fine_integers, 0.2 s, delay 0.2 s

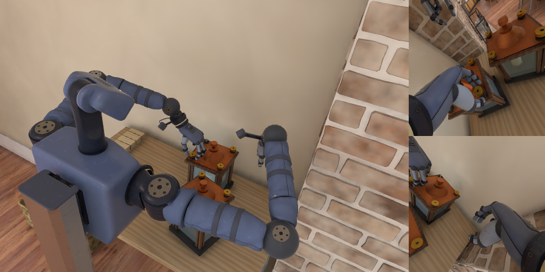R 476 -365 1203, 5 2 -100, 94 34 6, 37, tips 15 21 125, 23 72 125, 6 73 125, -10 40 66, -21 39 59. L 485 -76 1072, 1 -5 -100, -10 99 -5, 34, tips 15 -23 124, 24 -71 126, 6 -71 126, -10 -41 63, -21 -39 58. Base. Camera -450 -606 1994, 71 36 -61, 51 -86 7
47622,-36518,120300,17873,25441,715,3666,1475,2089,12479,2338,7244,12545,608,7267,12544,-1014,4011,6570,-2123,3939,5919,48483,-7565,107201,-1500,31336,-767,3371,1532,-2252,12425,2425,-7135,12585,592,-7110,12583,-994,-4067,6288,-2122,-3918,5837,0,0,0

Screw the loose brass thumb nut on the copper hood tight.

47645,-36582,120319,17871,25435,723,3665,1462,2047,12479,2339,7277,12548,629,7310,12546,-1021,4002,6570,-2086,3944,5923,48322,-7571,107159,-8523,30144,-755,3395,1563,-2229,12425,2424,-7141,12583,607,-7174,12577,-992,-4053,6543,-2116,-3936,5996,0,-1,0
